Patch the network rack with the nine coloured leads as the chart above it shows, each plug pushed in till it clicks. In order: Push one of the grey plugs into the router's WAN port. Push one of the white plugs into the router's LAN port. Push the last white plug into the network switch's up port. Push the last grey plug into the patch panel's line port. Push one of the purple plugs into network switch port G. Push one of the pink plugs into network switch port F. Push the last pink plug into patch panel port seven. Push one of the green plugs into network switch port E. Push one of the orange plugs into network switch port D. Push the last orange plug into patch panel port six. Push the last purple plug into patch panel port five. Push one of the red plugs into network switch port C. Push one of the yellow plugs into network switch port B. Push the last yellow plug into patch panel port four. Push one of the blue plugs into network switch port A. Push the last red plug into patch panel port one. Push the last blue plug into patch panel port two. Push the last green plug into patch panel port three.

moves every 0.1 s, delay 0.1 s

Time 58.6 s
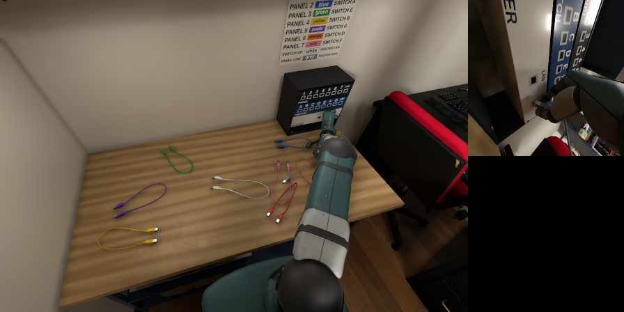C549 R618667459561529574483414547002t515534624i516556625m506546563e568613348 E485549

hold
hold
hold
hold
hold
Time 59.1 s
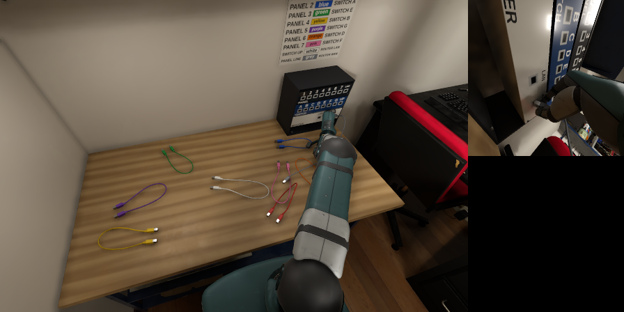C549 R618667459561529574483414547001t515534625i517556625m506546563e568613348 E485549

R500501500
R500502500
R499502501499500500500t502512496i501489496
R499502501498500500500t502508497i501493498m500500499
R499503501498500501500t502509497i501492498
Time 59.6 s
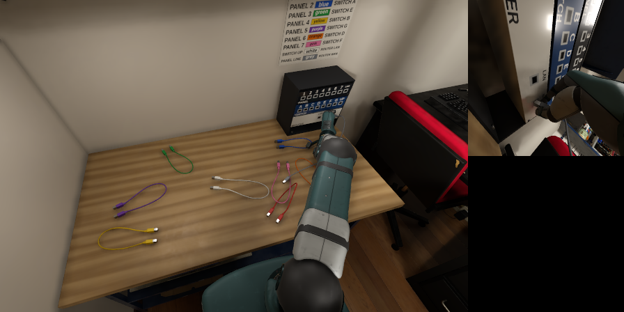C549 R618667459561529574483414548001t515534625i516556625m506546563e568613348 E485549

R500503501498500501500t502511497i501490497
R500504502t502512497i502488496
R499504502t501512496i502487495
R499504502499500501500t502513496i503486495
hold
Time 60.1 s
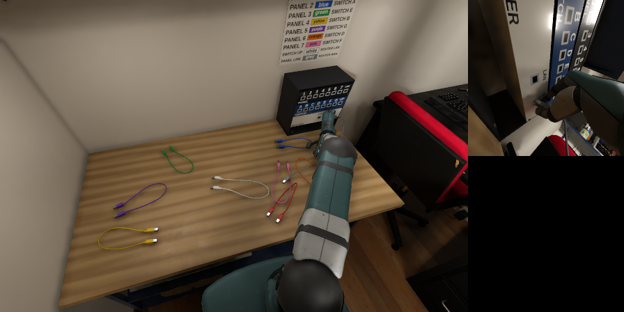C549 R618668459561531573484415549001t516535624i516557626m506546562e568612348 E485549

hold
R499504502499500500500t501512496i502486495
hold
Rt500510497i501487496
R499504502t501509497i502489496
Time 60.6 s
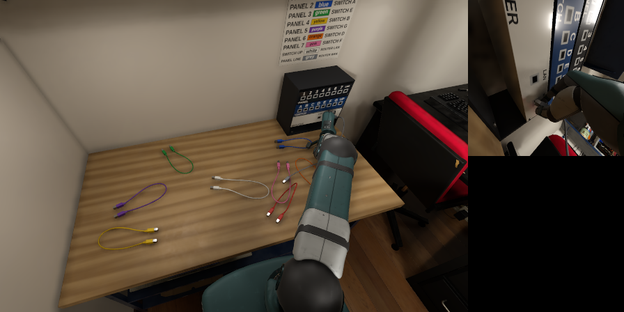C549 R618668459561531573484415550001t516536624i516557626m506546562e568612348 E485549

R499505501t501508498i502490497
Rt501507498
R499505502i502490497
R499505502t501506498m500500501
Ri501491497
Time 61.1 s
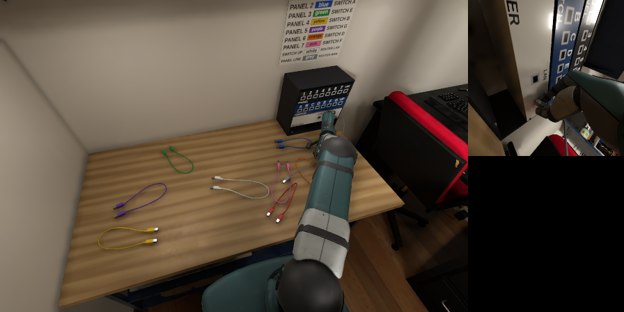C549 R618668459561531573484415550001t516536624i516558626m506545562e568612348 E485549

Rt500506498
R499504503500500500500m500499501
R499502503
R498502503
R498501503500500500500
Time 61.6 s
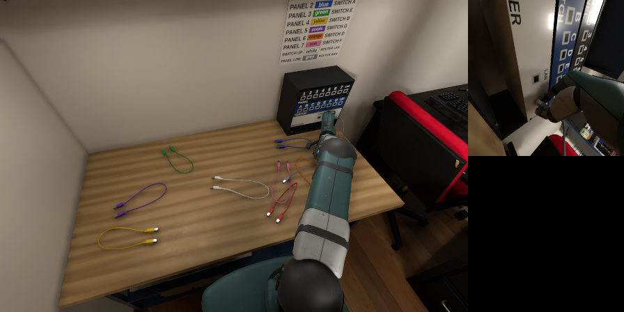C549 R618668459561531573484414549001t516534624i516558626m507545564e568613348 E485549

hold
hold
R499501497498500500500t500509497i501491497
R500501490497501502500t501511497i502489496
R500503481494501505500i502488496
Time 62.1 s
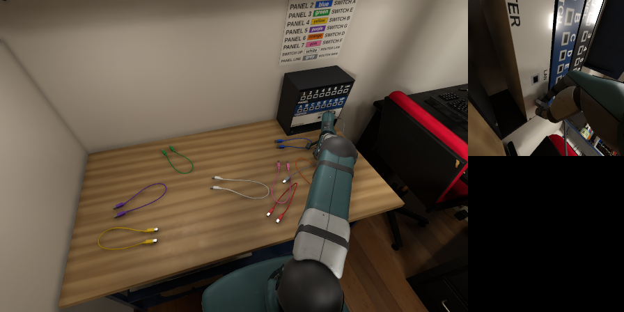C549 R617669458561532573484415551001t515535624i516557626m507544564e568612347 E485549

R499504474490501507500t501509497i502489496m500501499
R497506472489501508500t501508498i502490497
R497509473489501508500t501509497i502489496
R498512474489501508500t501511497i502488496
R498514474490501508500
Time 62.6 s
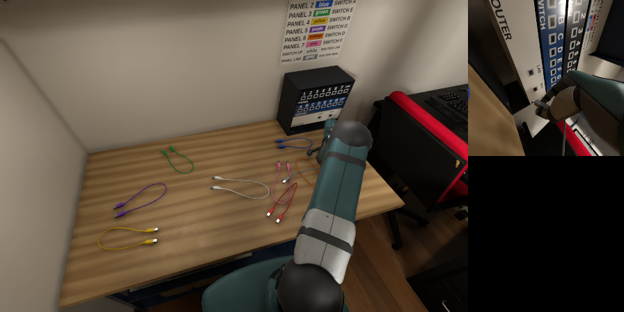C549 R616673444556552564496424565001t515534624i516557626m507545563e569595344 E485549

R499515475491502507500
R499516477491502507500
R500516481492501506500t502510497i501490496
R500515485494501504500t501506499i500493498
R500513492t501505499i500494499m500499502
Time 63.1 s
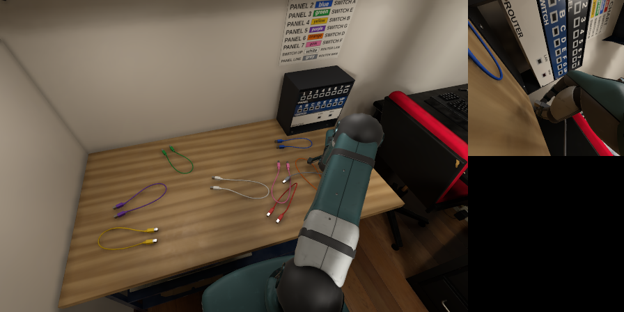C549 R615682431551568553507435576001t515535624i516557626m507545563e569587341 E485549

R500509497499500501500
R500505499i501494498m500499503
hold
hold
hold
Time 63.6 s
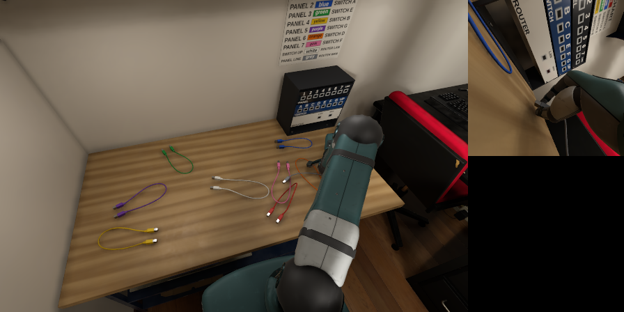C549 R615686430550569552508437577001t515534625i516557626m507544566e570589341 E485549

Rt501504499i500495499
Rt500501500i500498500
Rt500499500i500501500
R500500499t500497500i500503500
Rt500495499i499505499
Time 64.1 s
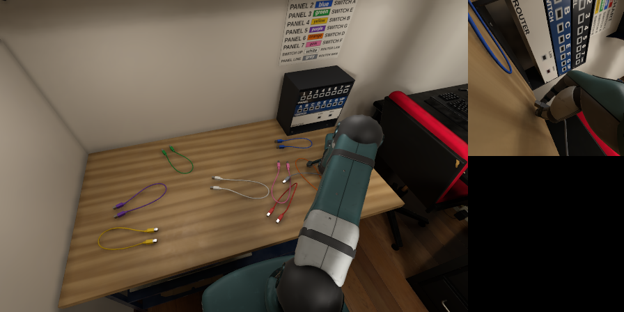C549 R615686430550569552508437577003t514533625i516558626m507544566e570589341 E485549

Rt500491499i499510499m500499503
Ri499508499m500498504
Ri500505500m500499504
Rt501495501i500501500m500499503
R500500500t501495501m500500502
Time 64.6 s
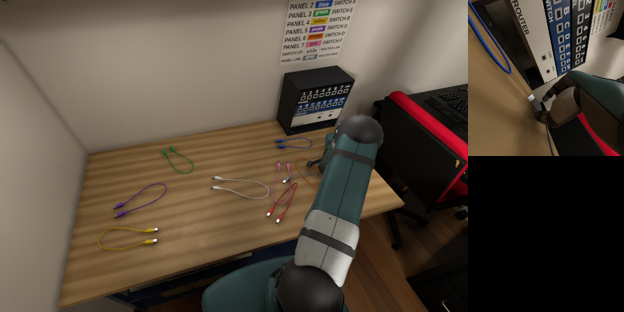C549 R615685430550569552508437577013t514527623i515568625m507543570e570589341 E485549

R500499500t502494502m500500502
R500498499
R499498498m500501502
R497498494
R496497491500500501500
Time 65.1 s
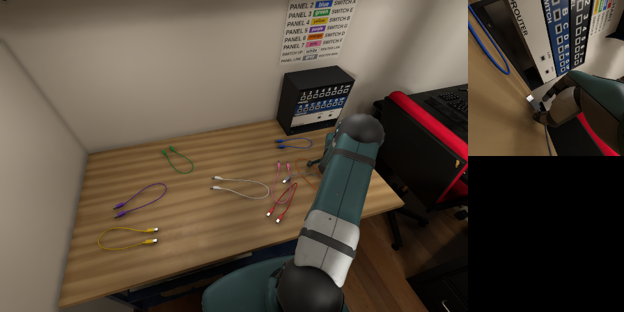C549 R615684429550569552508437577016t515524625i515568625m507543573e570588340 E485549

R497494491500501502500m499501501
R498491490501502505500t500502500
R502490487504505515500t499504499
R507491484506509525500
R509492483507511528500
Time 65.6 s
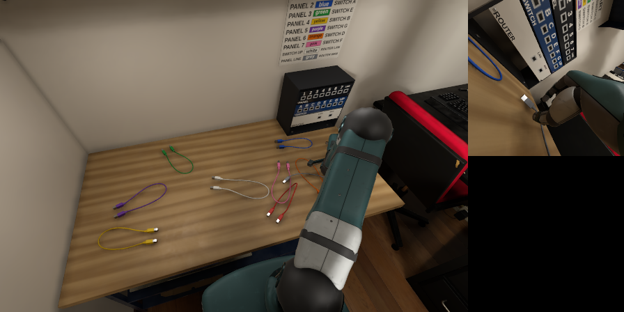C549 R614681422541575552523436574016t515524625i515568625m506544574e570581338 E485549

R509494484508512528500t500501500
R510496484508512528500
R510497485508513528500
R510498485508514528500
R510498485508514527500
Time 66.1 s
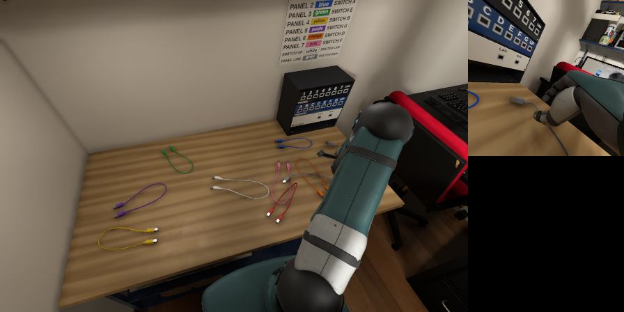C549 R617679414510580558570452554015t515526624i515568625m506544574e572574331 E485549

R510498485509515526500
R510499484509516526500
R509499486508515523500
R508500487507513520500
R506501490505511516500
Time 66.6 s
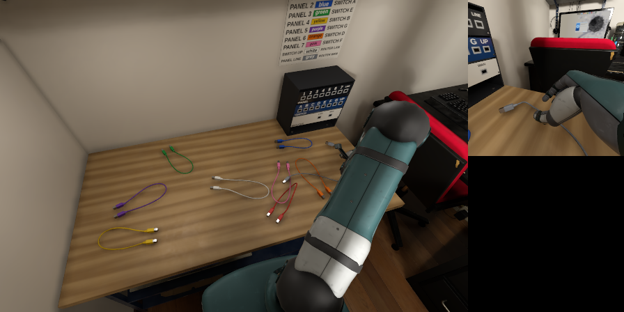C549 R621677407492570571596486524014t515526624i515568625m506544574e574570327 E485549

R504500493504508511500
R503499496502504506500
hold
R501500500500500500500
hold
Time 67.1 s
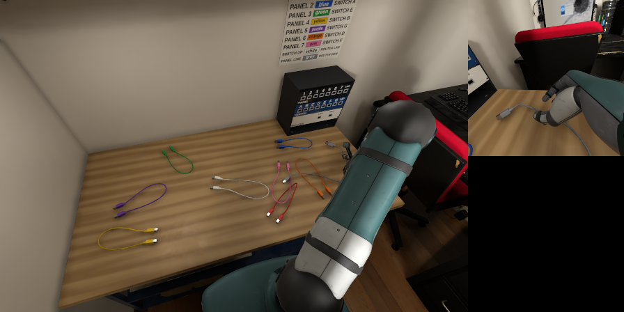C549 R623677405489565575599500514014t515526624i515568625m506544574e575568325 E485549

R500498500t500501500i500499500
R500488502497498498500
R500479506493495496500
R500477514487489491500
R500482520482484488500
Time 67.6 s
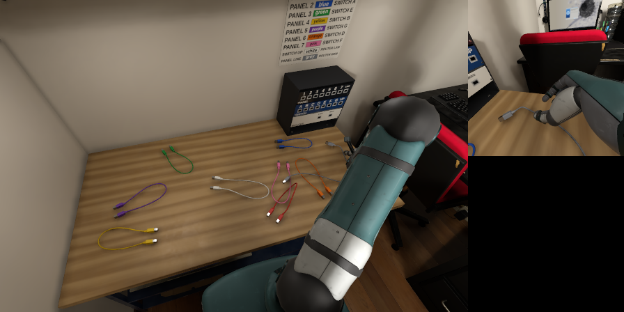C549 R623672406489571570598496520013t515527624i515567625m506544574e573565323 E485549

R500491523480481487500
R500499523479480487500
R500504523480479487500
R500506523481478487500
R500508523482478488500
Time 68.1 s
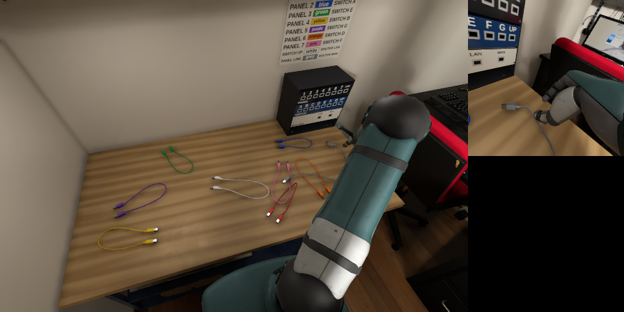C549 R623670417490594533581488558013t515527624i515567625m506544574e571566325 E485549

R500510522482478488500
R499513520484478489500
R499514518487481491500
R499513514490485493500
R499510509493489495500
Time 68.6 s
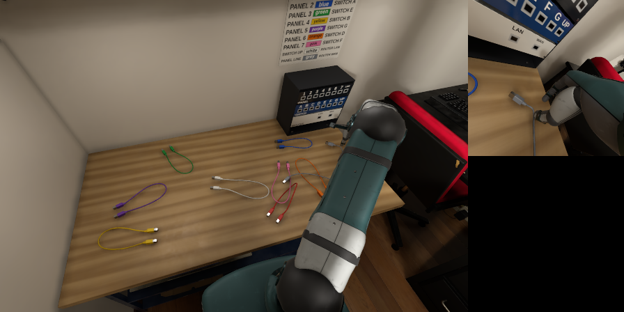C549 R624677427502600502550497586013t515527624i515567625m506544574e572578334 E485549

R499506505496494498500
hold
hold
hold
hold
R496501502502504502500
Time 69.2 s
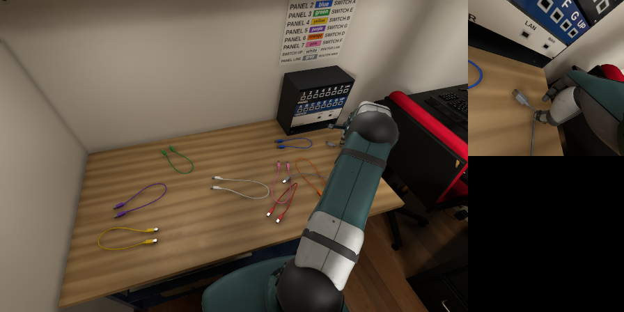C549 R623679429505600497543500590013t515527624i515567625m506544574e573583337 E485549

R491503505504508505500
R488506507505510508500
R487509507505512509500
R489512506505509507500
R493513504503506504500
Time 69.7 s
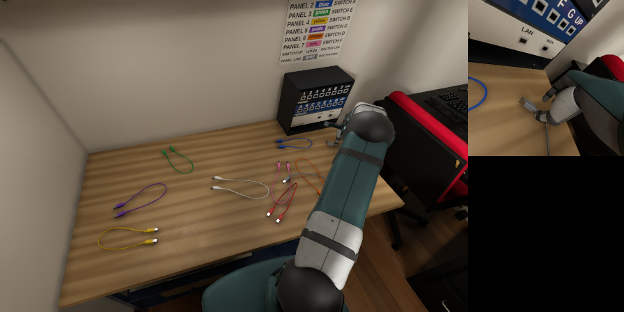C549 R618682431495600504556500583013t515527624i515567625m506544574e571584338 E485549

R496512501
R498508501501501501500
R499504500
R500501500500500500500
hold
